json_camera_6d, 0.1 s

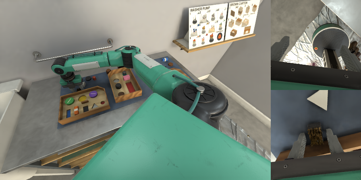R -386 7 694, 1 63 77, 96 -21 16, 44. L -511 188 137, 1 64 77, 64 -59 49, 110. Base. Head -50 50. Camera 566, -1 -64 -77
{"right": {"position": [-0.386, 0.007, 0.694], "rotation": [-0.268, -0.743, 0.613, 0.963, -0.214, 0.162], "gripper": 0.044}, "left": {"position": [-0.511, 0.188, 0.137], "rotation": [-0.765, -0.492, 0.416, 0.644, -0.590, 0.486], "gripper": 0.110}, "base": [0.000, 0.000, 0.000], "head": [-0.870, 0.875]}

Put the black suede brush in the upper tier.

{"right": {"position": [-0.386, 0.006, 0.693], "rotation": [-0.268, -0.743, 0.613, 0.963, -0.214, 0.162], "gripper": 0.015}, "left": {"position": [-0.511, 0.188, 0.137], "rotation": [-0.765, -0.492, 0.416, 0.644, -0.591, 0.486], "gripper": 0.110}, "base": [0.000, 0.000, 0.000], "head": [-0.870, 0.875]}
